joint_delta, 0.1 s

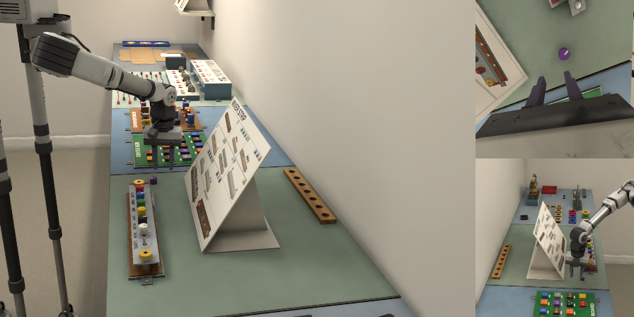R joints 71 102 -112 131 -95 65 145, 585 -63 46, 0 0 -100, -100 -6 0, 36. Torso joints 679. Base. Camera 847 -1468 670, -2 92 -39, 100 4 4

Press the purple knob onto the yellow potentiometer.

R500500500500500500499500 B500500500
